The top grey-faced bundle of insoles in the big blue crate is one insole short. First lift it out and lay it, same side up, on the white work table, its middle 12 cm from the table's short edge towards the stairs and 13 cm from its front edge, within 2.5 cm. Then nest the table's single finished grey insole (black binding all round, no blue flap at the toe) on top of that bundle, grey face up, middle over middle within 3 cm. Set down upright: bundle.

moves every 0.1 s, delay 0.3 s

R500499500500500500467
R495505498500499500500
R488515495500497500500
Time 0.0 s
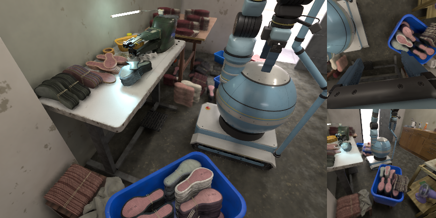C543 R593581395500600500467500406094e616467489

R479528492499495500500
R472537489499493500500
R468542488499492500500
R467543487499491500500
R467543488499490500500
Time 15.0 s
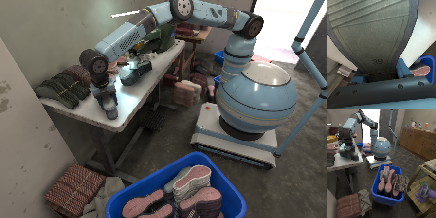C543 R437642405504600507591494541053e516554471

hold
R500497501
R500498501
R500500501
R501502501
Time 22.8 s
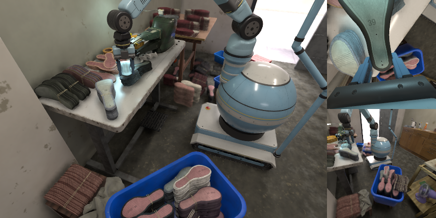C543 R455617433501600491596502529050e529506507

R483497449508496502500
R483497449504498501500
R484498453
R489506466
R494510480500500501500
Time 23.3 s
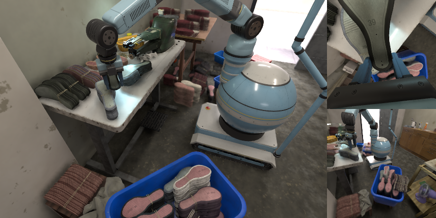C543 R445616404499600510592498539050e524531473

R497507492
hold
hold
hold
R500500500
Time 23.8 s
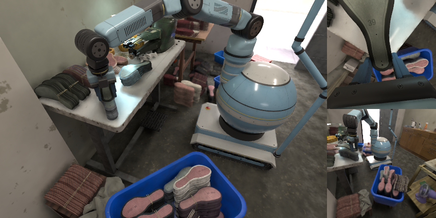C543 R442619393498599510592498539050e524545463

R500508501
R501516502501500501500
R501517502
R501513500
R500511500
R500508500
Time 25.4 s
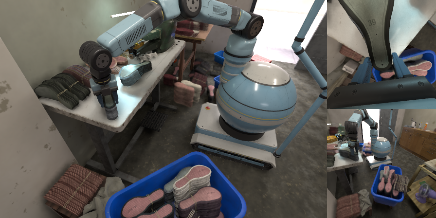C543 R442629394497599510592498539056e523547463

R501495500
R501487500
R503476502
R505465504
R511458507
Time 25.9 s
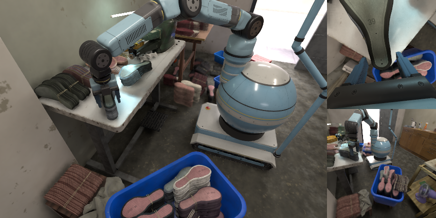C543 R442627394497599510592498539070e523546463

R518457511
R523459515
R524463517
R522469516
R518477512
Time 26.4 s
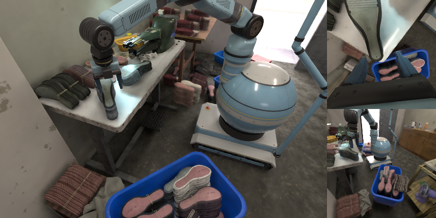C543 R449608399497599510592499539070e528528470

R511486507
hold
hold
R500499500
R501498500
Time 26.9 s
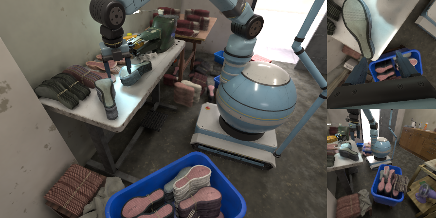C543 R456598404497599510592499539070e533515476

hold
hold
hold
hold
hold
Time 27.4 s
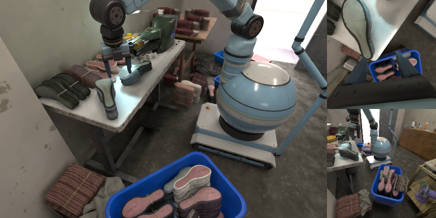C543 R456598404497599510592498539070e533515476

hold
hold
hold
hold
hold
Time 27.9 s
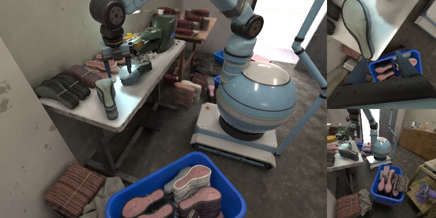C543 R456598404497599510592498539070e533515476

done
